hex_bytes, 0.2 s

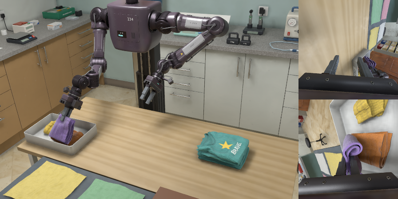R -482 854 1414, -43 75 -50, 49 66 57, 10. L -65 826 1534, -51 67 -54, -46 -75 -48, 50. Base. Camera 985, -2 47 88, 100 5 0

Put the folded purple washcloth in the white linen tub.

8108657FB8397E17D8EEB8008008008008008008C2800800800
